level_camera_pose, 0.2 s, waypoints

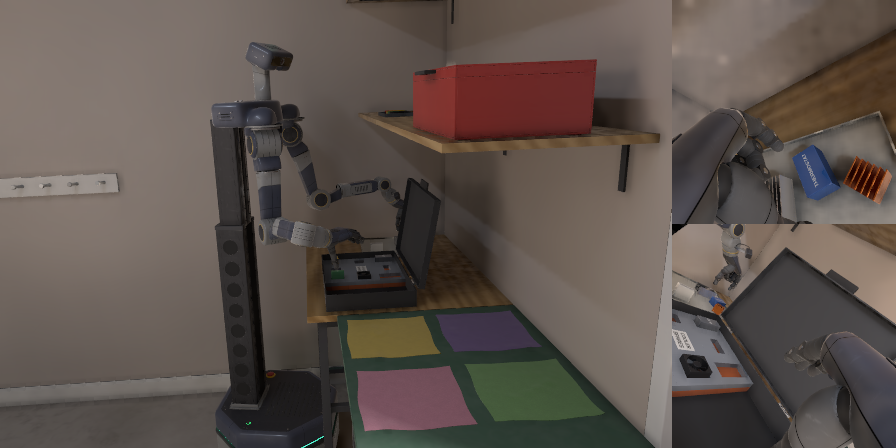R 11 519 1647, 35 85 40, 55 -53 64, 96, tips 15 -12 123, 21 106 124, 4 106 125, -13 107 122, -28 104 102. L 302 613 2306, 0 100 0, -95 0 -30, 50, tips 15 -2 124, 15 -91 125, 6 -44 74, -10 -40 66, -21 -39 59. Base. Camera 721, -1 25 97, 100 4 0
R503630662535585540555447564096t500500500i500500500m500500500r500500500l500500500 L575653826500600500405500470050t500500500i500500500m500500500r500500500l500500500 B500500500

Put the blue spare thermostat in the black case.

L581661828501600500405501469049
